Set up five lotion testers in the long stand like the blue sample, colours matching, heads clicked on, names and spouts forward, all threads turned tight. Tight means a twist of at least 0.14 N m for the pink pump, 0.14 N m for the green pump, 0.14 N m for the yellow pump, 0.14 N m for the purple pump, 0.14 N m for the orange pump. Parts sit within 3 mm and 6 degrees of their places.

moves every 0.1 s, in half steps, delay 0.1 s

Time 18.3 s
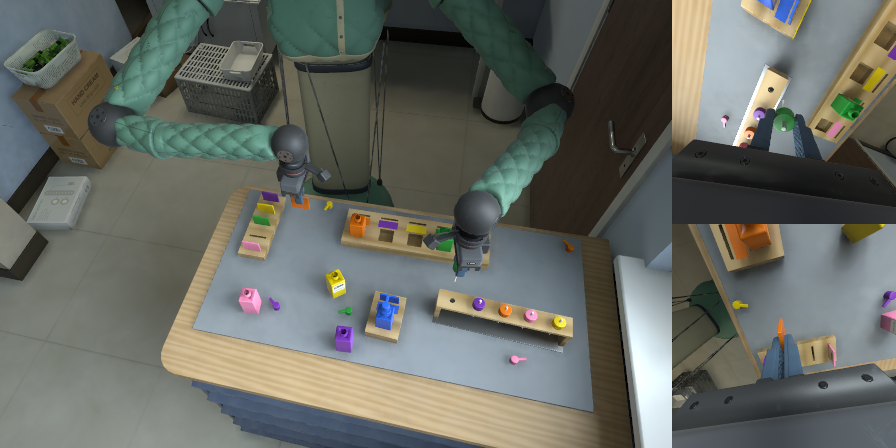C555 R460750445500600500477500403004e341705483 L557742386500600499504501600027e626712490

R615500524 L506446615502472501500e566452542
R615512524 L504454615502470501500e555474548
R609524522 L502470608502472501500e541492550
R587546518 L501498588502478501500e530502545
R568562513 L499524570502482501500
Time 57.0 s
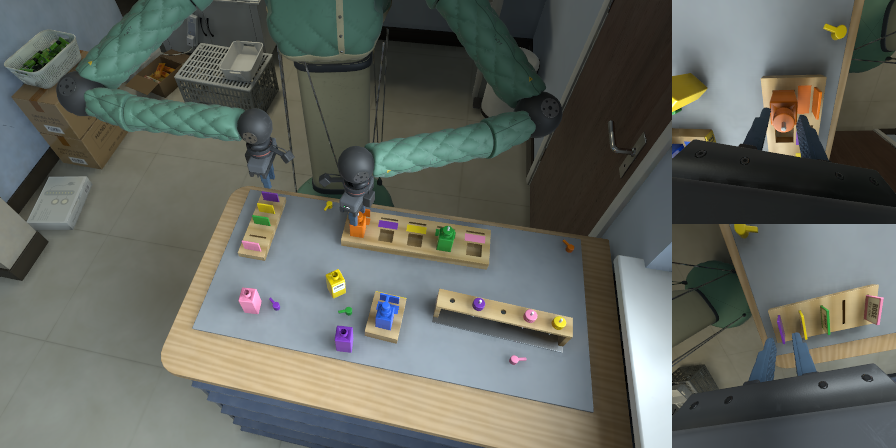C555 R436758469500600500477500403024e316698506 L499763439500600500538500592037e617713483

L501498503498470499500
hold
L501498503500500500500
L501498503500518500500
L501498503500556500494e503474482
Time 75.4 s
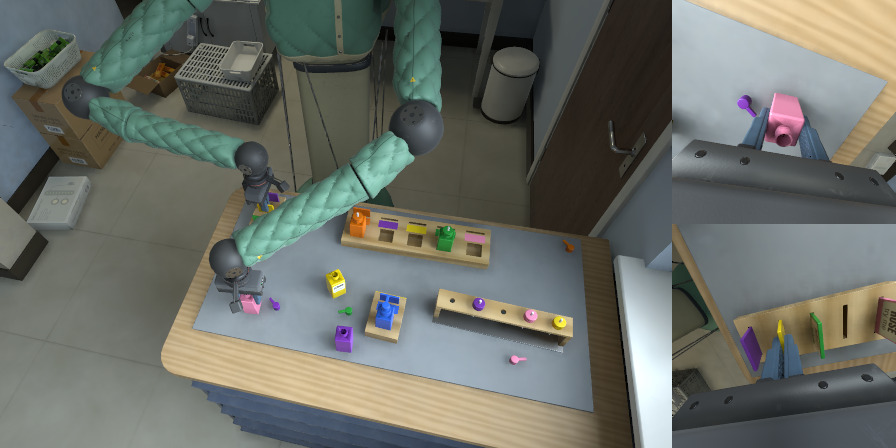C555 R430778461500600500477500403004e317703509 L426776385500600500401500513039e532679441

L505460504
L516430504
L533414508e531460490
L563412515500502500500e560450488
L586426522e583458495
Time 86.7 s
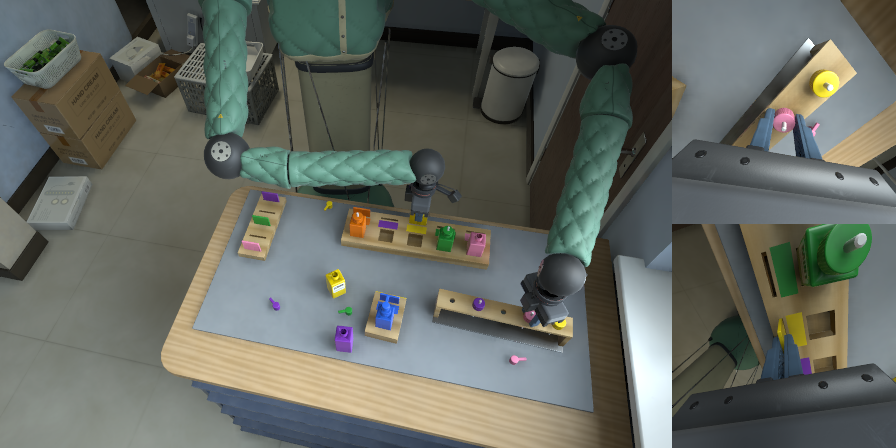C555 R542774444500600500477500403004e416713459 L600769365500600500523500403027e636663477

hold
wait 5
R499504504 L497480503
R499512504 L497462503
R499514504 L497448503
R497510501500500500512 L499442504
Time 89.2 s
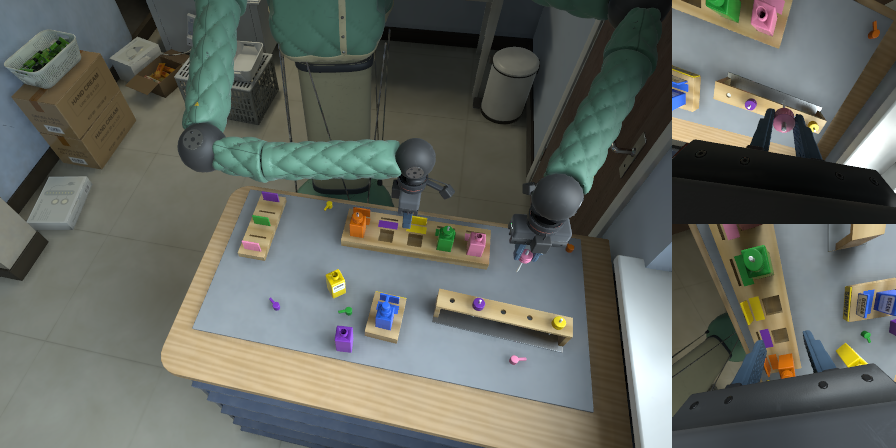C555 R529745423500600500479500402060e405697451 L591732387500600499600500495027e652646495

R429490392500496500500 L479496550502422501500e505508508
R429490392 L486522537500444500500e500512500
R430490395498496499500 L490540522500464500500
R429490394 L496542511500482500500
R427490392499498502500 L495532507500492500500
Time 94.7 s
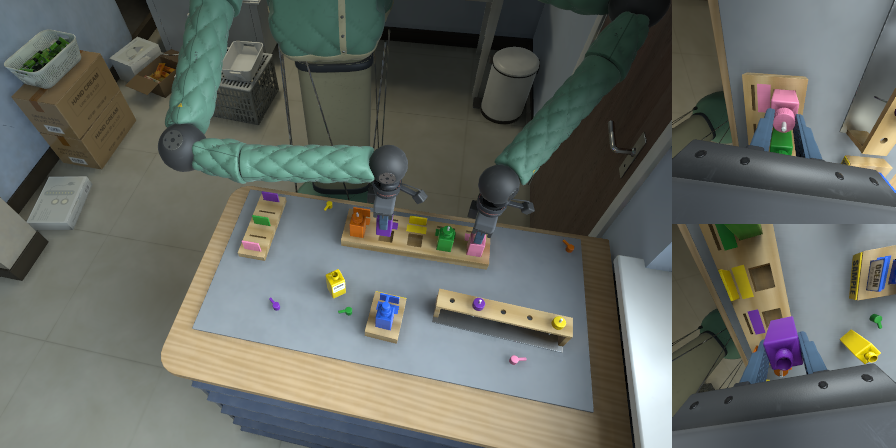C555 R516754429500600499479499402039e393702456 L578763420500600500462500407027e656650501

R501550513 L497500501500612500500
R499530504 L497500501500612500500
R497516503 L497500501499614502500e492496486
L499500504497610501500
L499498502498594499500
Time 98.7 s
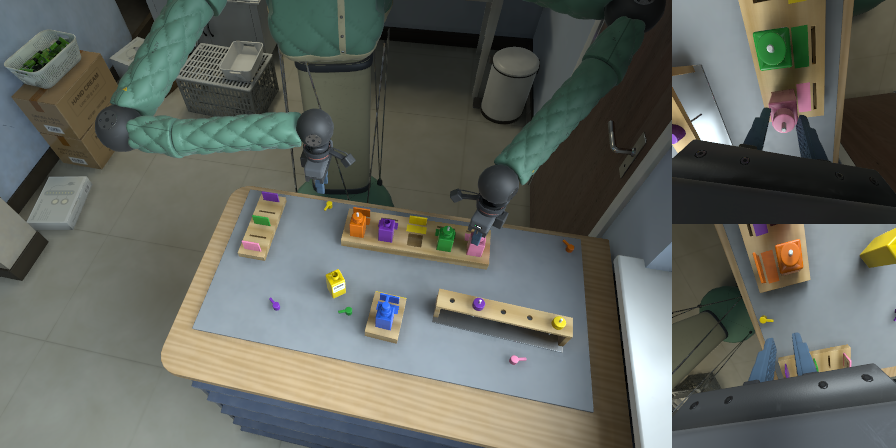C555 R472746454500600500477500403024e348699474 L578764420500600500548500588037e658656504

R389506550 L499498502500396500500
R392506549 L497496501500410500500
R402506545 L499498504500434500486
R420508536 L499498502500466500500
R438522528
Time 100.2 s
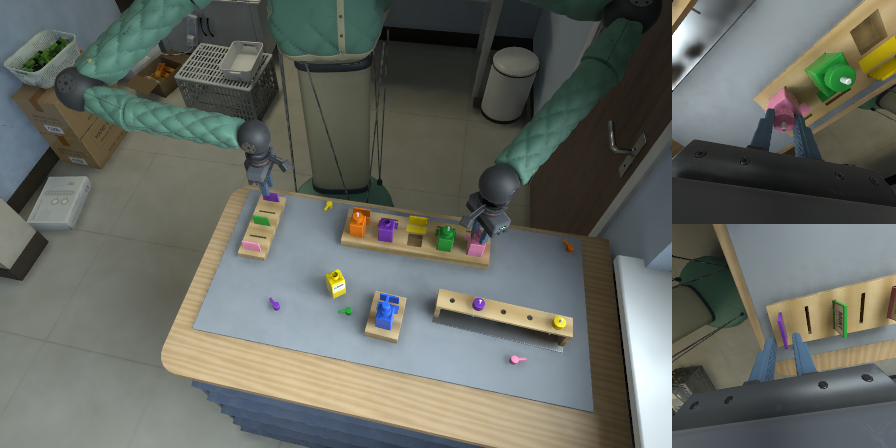C555 R432769472500600500477500403024e313697509 L578764420500600500460500591027e658658506

R503524503 L497498501501580498500
R501532503 L497498501498600499500
R499532502 L499498502498606499500e492498486
R499524502 L499498502500608500500
R499514502500502500476 L497498501500610500500e491496484
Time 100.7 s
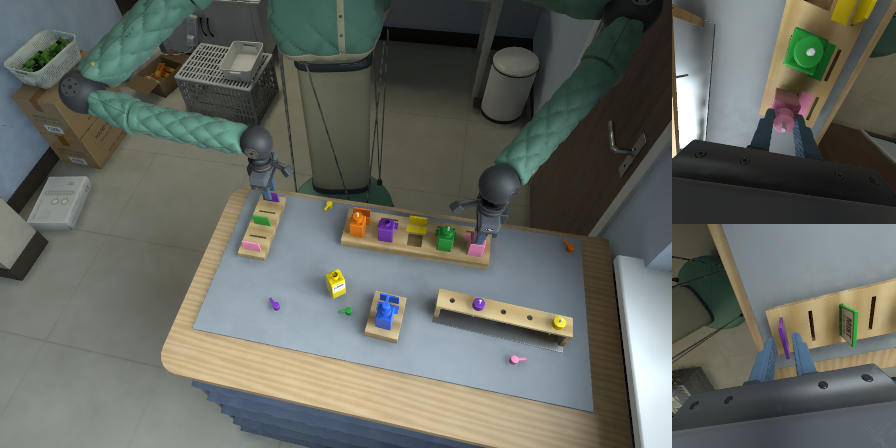C555 R433776472500600500477500403024e315700509 L578764420500600500525500597027e658656505

R497504501 L497498501498610499500
L497498501498610499500e491492484
L497498501500610500500
L497498501500610500500
L497498501500610500500e492498486
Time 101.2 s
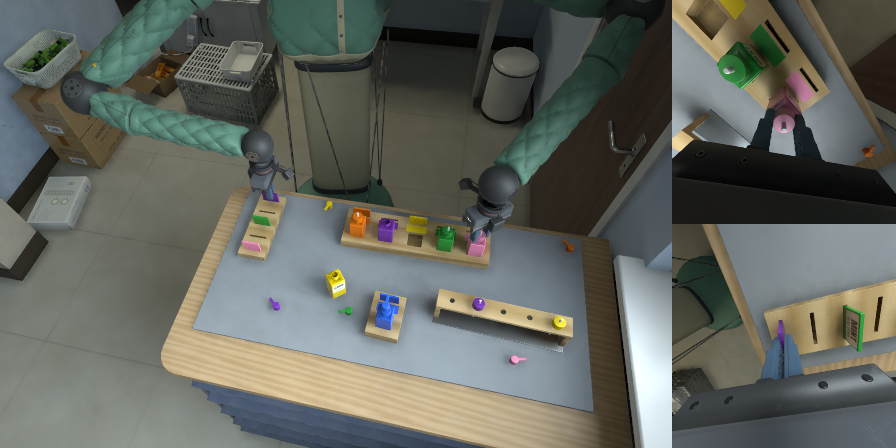C555 R433778472499600500476500403004e315701510 L578764420500600500595500530027e657654503

L497498501499608502500
L497498501499610502500e492496486
L499498504498610499500
L497498503498610499500e491490484
L497498501500612500500
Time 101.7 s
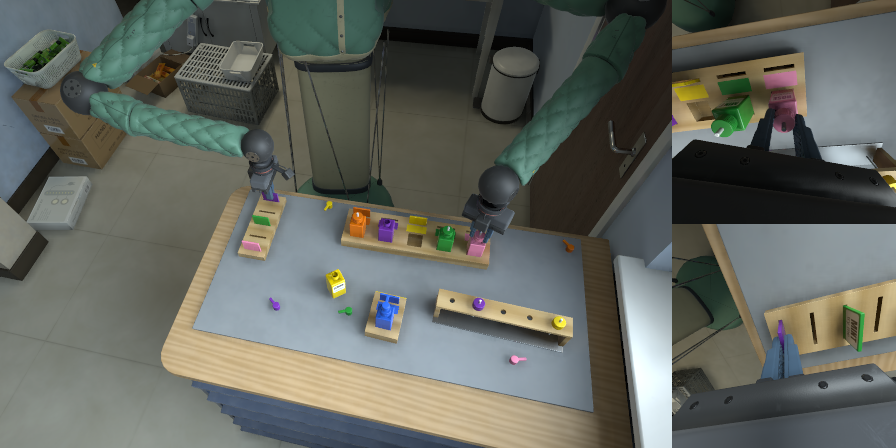C555 R433778472499600500476500403004e315701510 L578764420500600500577500436027e657653503

L497498501500610500500
L499498502500610500500e492494486
L499498504500610500500
L499498504500612500500
L497498501500610500500e492496486
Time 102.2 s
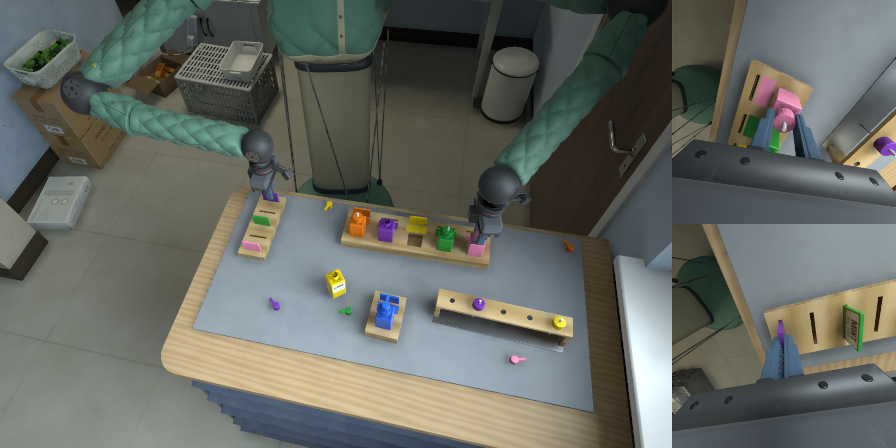C555 R433778472499600500476500403004e315701510 L578764420500600500486500401027e656650501

L499498502500608500500
L497498501500610500500e491492484
L497498503498612499500
L497498503498610499500e489496483
L499498502500608500500
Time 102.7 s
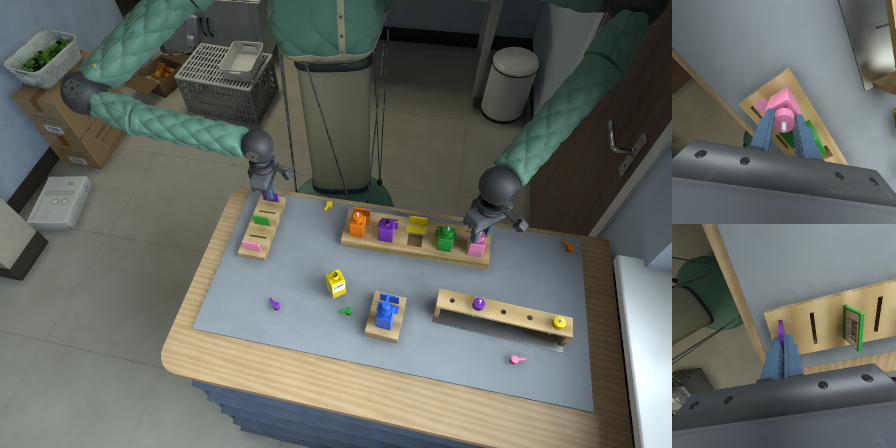C555 R433778472499600500476500403004e315701510 L578764420500600500408500460027e656649501

L499498502500596500500e489496483
L499496502498580499500
L497496501498552499500
L497496501500520500500
hold
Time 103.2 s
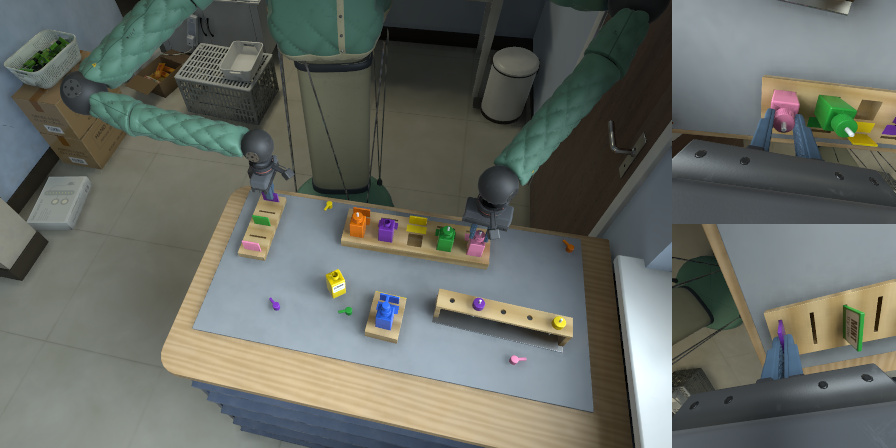C555 R433778472499600500476500403004e315701510 L578764420500600500407500536027e655647500

hold
R499484504 L499496504500500500510
R499464502
R504434501e496474482
R511410500e502468471 L497498501498494499500
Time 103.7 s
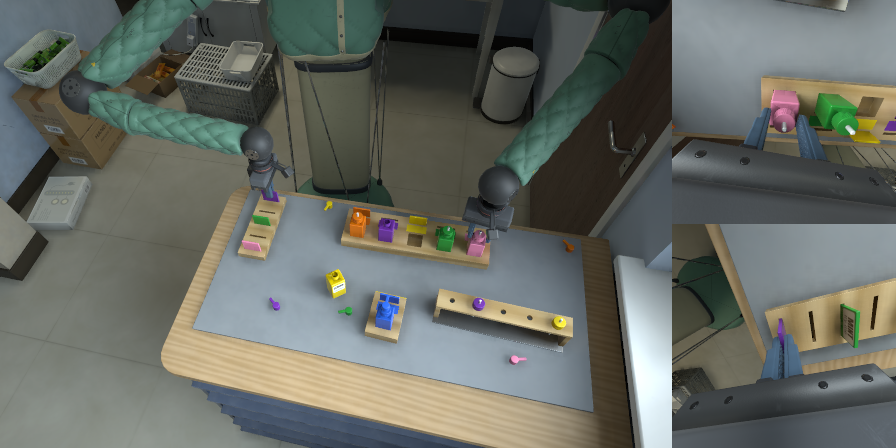C555 R433775472500600500476500403004e315700510 L578764420500600500407500537037e655647500

R528402493e517476455 L497498501498460499500
R547408488e536488439 L499496502500424500500e492504488
R571428482e559502422 L499496502500402500500
R587452479500498500500 L499496502500394500500
R596476476 L499498504500392500500
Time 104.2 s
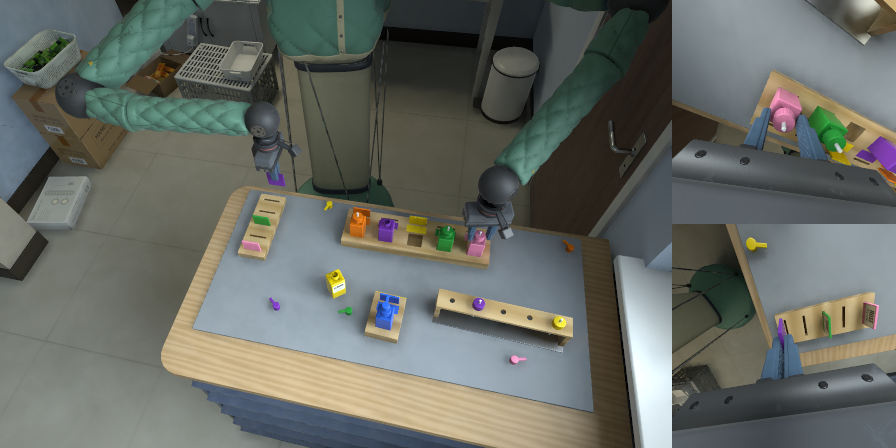C555 R441753470500600500477500403004e321695497 L578764420500600500400500500037e656648500

R601490476 L499498504500390500500e495510492
R603498475 L497496503500390500500
R605500475 L497496503500390500500e495508492
R605498475 L499496504500390500500
R605498475 L499494502500390500500e495508492
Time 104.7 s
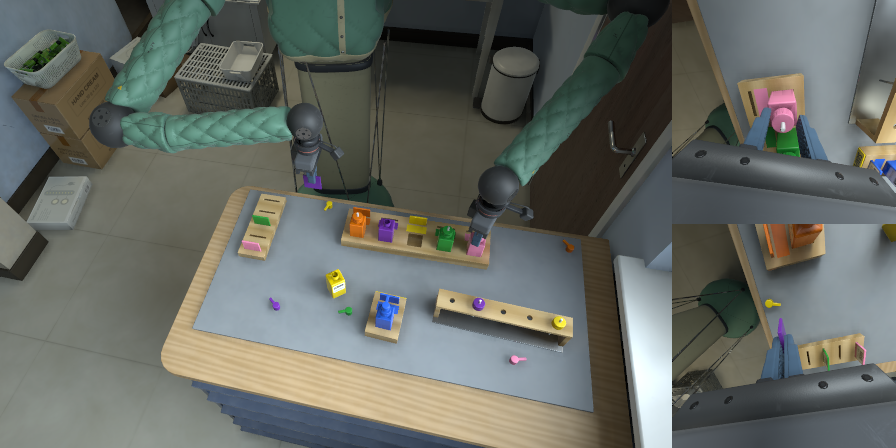C555 R471749462499600500477500403004e347702477 L578765420500600500455500411037e656650501

R605500475 L499496504500390500500
R602500474 L497496503500392500500e492512488
R602500474 L497498503500390500500
R603508475 L497496501500390500500e490508486
R601518476 L499496504500388500500
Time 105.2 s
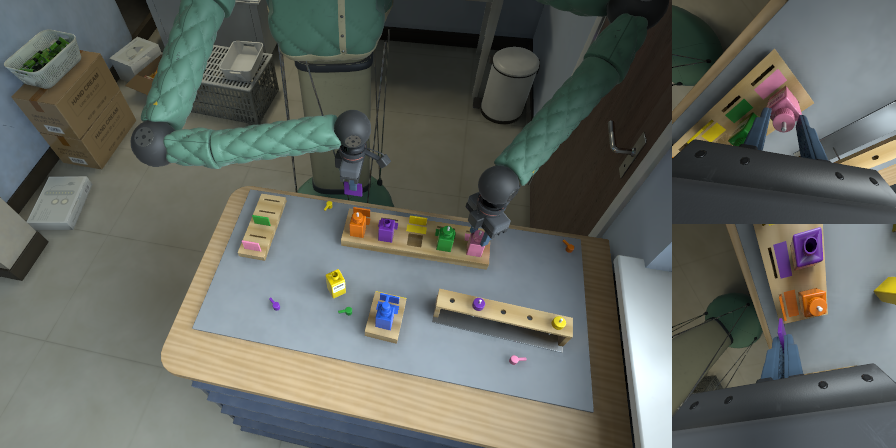C555 R499750454499600500477500403004e375706464 L578764420500600500551500414037e657652502

R587536479 L497494501500390500500
R566550484 L499496504500392500500e492510488
R542560490 L497496503500390500500
R523562496 L495496502500388500500
R509552499 L497496503500390500500e496512494
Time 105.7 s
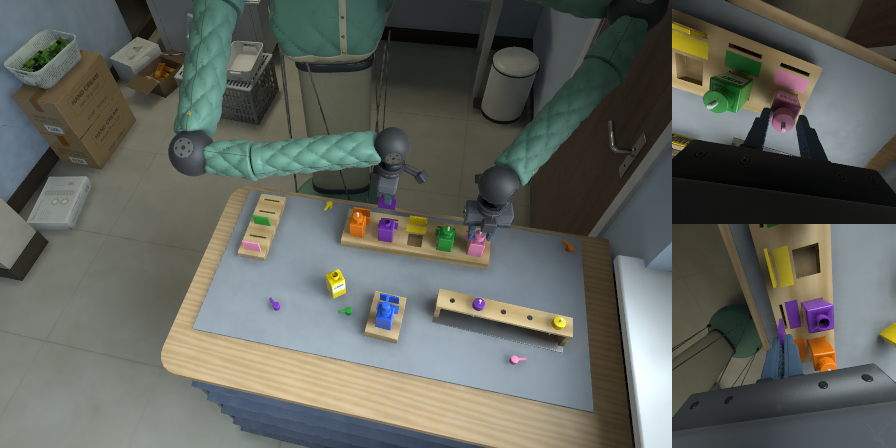C555 R520759449499600500477500403004e395712460 L579765420500600500599500488037e657653503

R501538503 L497496501500390500500
R499522502 L499496502500388500500e492510488
R497508501 L499498504500388500500
L497496501500392500500
L499498504500390500500e493514491
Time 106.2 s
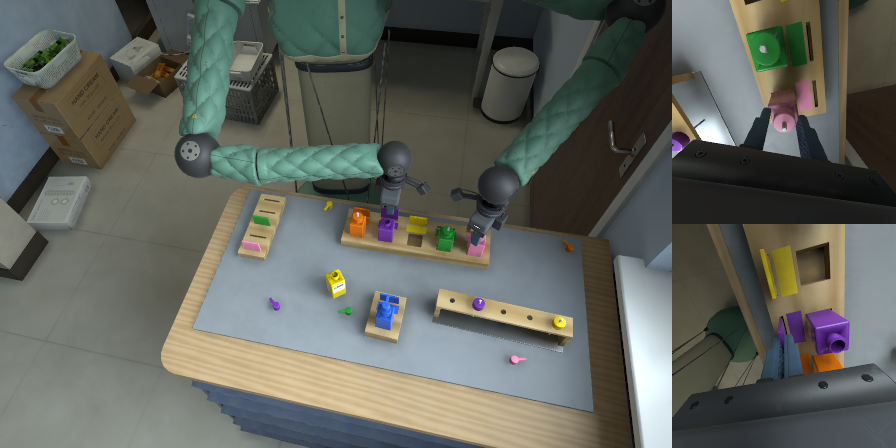C555 R522770449500600500477500403004e397715462 L578764420500600500555500584037e657656504

L499498504500392500500
L497494501500402500500e495506492
L497496501500418500482
L497496501498450499500
hold
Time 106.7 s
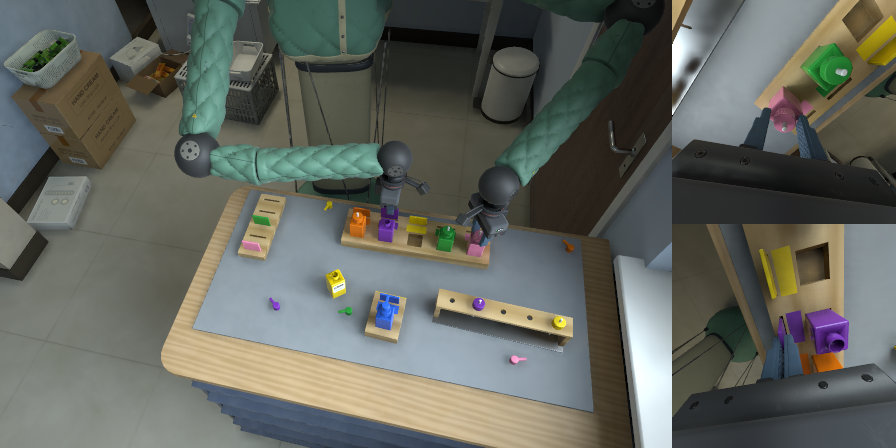C555 R522770448500600500477500403004e396715462 L578764420500600500467500595037e657657504

L499496504500496500500
hold
hold
hold
hold
R499502502 L497496503500540500500
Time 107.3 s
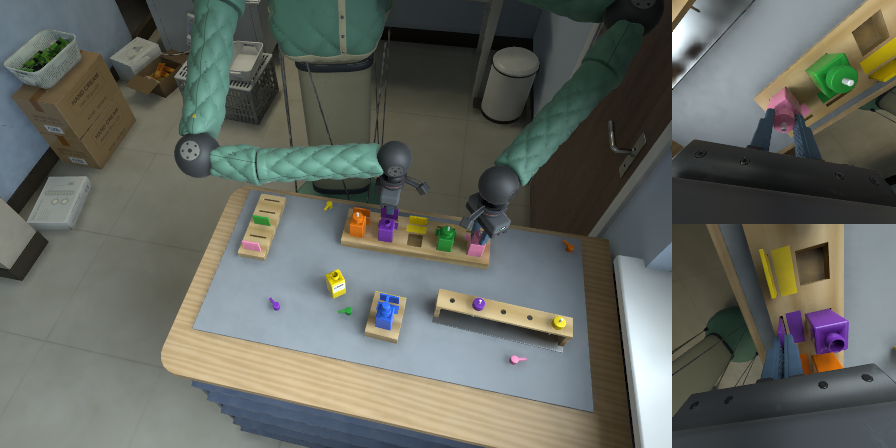C555 R522770448500600500477500403004e396715462 L578764420500600500459500591027e658658505

R499504502 L497498503500580500500e491496484
R499506502 L499498504500602500500
R499506502 L499498502500606500500
R499506504 L499496502500608500500e489498483
R499506504 L499496502501608498500
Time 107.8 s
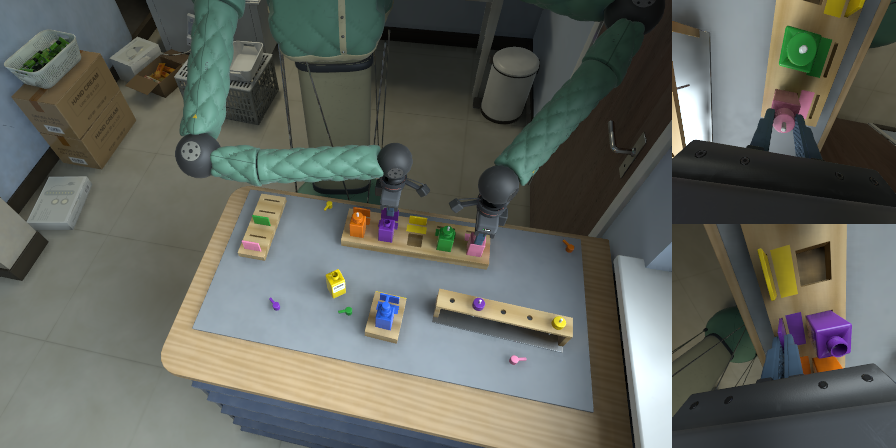C555 R522772448500600500477500403004e397716462 L578765420500600500525500597027e658657505

L499498502501612498500
R497500503 L499498504500608500500e491494484
L499496504498608499500
L497496501499608497500
L497496501501610498500e491496484
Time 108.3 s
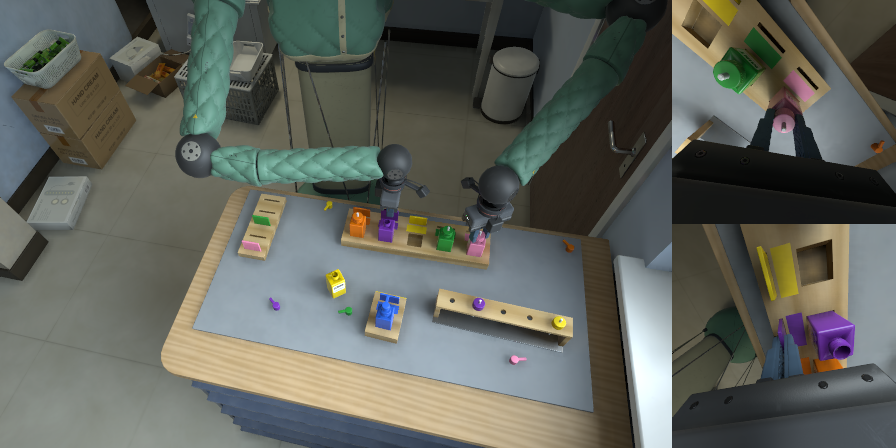C555 R522773448500600500477500403004e397716463 L578765420499600500598501521027e657654504

L499496502500610500500
L499496502498612499500e489496483
L499496502498610499500
L497496501498608499500
L497498501498610499500e492496486
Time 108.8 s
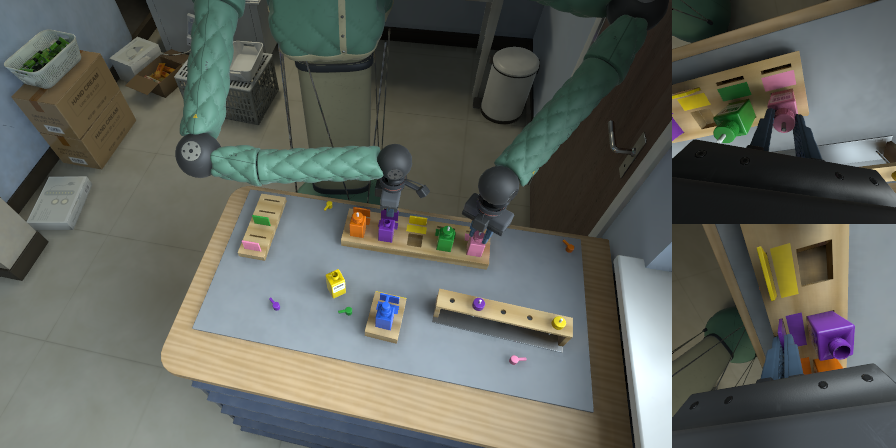C555 R522773448500600500477500403004e397716463 L578765420500600500570501429027e657652502

L497498501498610499500
L497496501498610499500e489496483
L499496502498608499500
L497496501498610499500e492494486
L497498501498610499500
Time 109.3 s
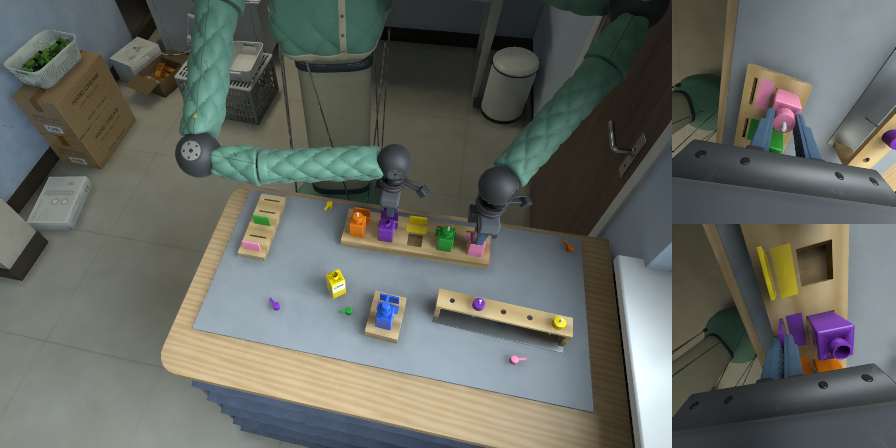C555 R522773448500600500477500403004e397716463 L578765420500600500477500403027e656651501

L497496501500610500500e492496486
L497496501499612502500
L497496501499612502500e492492486
L497496503497610501500
L497496503498608499500
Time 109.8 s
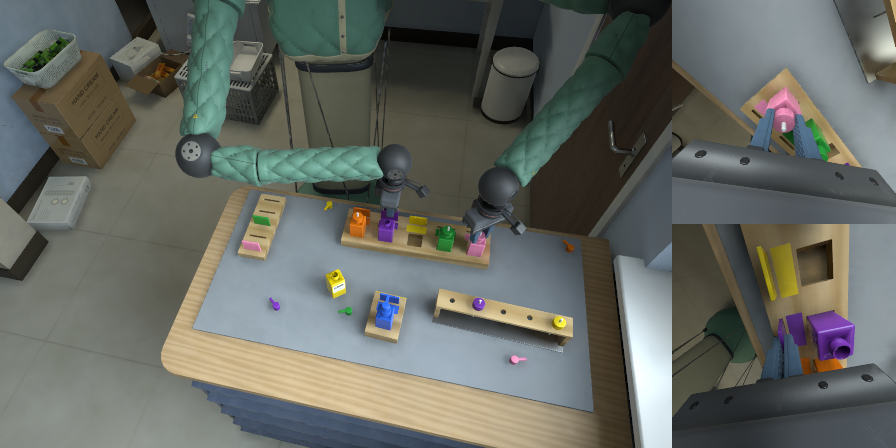C555 R522773448500600500477500403004e397716463 L578765420500600501405500468027e655648500

L497496503500598500500e489498483
L499496502500582500500
L497496501500556500500
hold
R499498502
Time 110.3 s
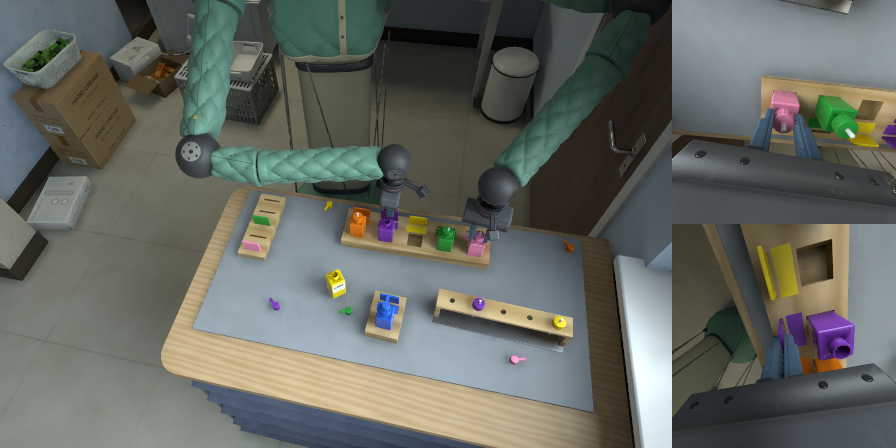C555 R522773448500600500477500403004e397716462 L578765420500600500407500536027e655647500

hold
L499496504500502500500
R497504503 L499496504500514500500
R497510503 L499496504500528500500
R499514502 L499496502500534500500
R499514502500500500512 L499496502500532500500e490500486
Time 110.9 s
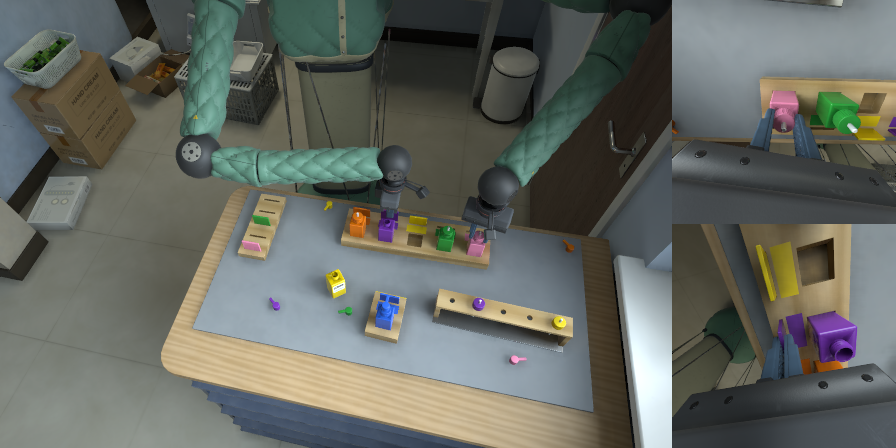C555 R522775448500600500477500403004e397717463 L578765420500600500410500545027e655647500

L499496502498522499500
hold
hold
hold
hold
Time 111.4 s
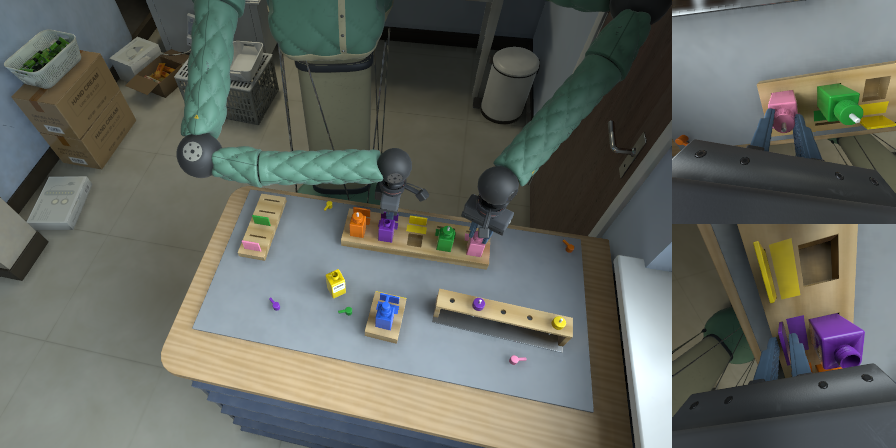C555 R522777449499600500477500403016e397717464 L578765420500600500418500557027e655647500

R497498501
hold
hold
hold
R499480502 L499496504500502500510
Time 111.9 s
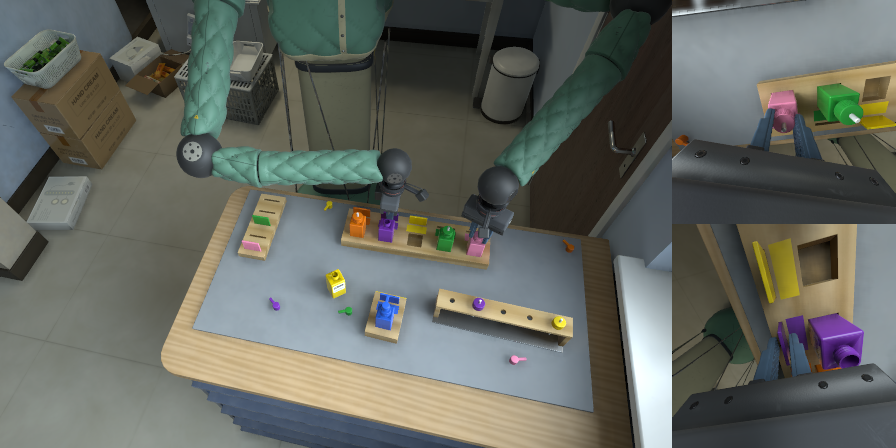C555 R522777448500600500477500403016e397717464 L578765420500600500418500557027e655647500

R499458502
R496428500
R491406496500504500500 L499494502
R480392480500512500500 L497480501
R468398465500518500540 L497460503
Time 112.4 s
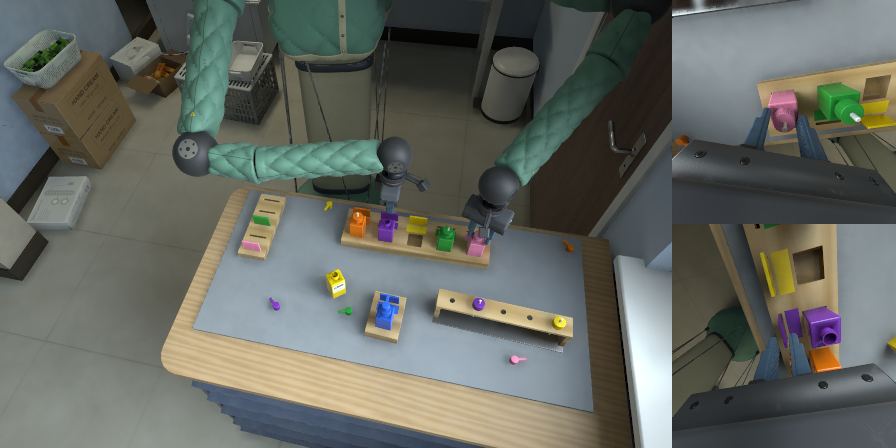C555 R522766448500600500477500403016e396711460 L578765420500600500418500557037e655647500

R453418442500528500540 L497428501
R440442426500538500540e485484494 L501404496501496498500e507470511
R430464414500544500540e461490502 L507394488500486500500e505466508
R425480410501546498521e459490506 L515402476500474500500e500472504
R421486402500550500500e464490506 L526424460500458500500e495480492
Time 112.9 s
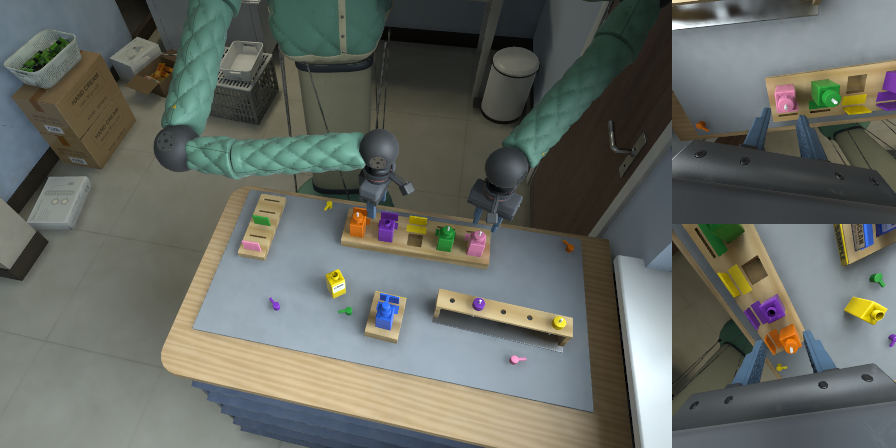C555 R509745431500600500450500414060e386704458 L579746418500600500416500554037e658640505

R421490402500550500500 L533452446502442501507
R425498404498548499500 L544482427502426501500
R431508410497544501500 L553504415501414498500e468504448
R442532427499538502500 L558516408499406497500e465506444
R452550446500530500500 L559516405498402499500e459508438
